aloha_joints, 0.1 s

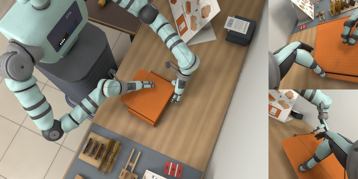R joints 36 34 -62 113 22 -55 80, 408 29 90, 8 42 -90, 87 41 27, 81, tips 14 -18 99, 18 98 100, 4 98 101. L joints 55 21 -35 55 96 -86 -1, 549 79 70, -35 -3 -94, -54 82 17, 81, tips 13 10 102, 18 -87 105, 4 -88 105. Torso joints 264. Base. Camera 689 -303 1212, -25 24 -94, 85 52 -9
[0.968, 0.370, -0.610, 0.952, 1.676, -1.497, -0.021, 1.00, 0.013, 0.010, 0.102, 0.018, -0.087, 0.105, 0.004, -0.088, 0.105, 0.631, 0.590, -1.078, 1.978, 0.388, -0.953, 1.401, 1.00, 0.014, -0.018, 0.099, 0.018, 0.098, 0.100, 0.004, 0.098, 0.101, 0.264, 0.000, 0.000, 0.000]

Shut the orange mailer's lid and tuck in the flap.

[0.975, 0.358, -0.623, 0.953, 1.673, -1.519, -0.098, 0.86, 0.010, 0.004, 0.103, 0.018, -0.087, 0.105, 0.004, -0.088, 0.105, 0.578, 0.573, -1.087, 1.953, 0.251, -0.893, 1.390, 1.00, 0.014, -0.019, 0.099, 0.018, 0.098, 0.100, 0.004, 0.098, 0.101, 0.264, 0.000, 0.000, 0.000]
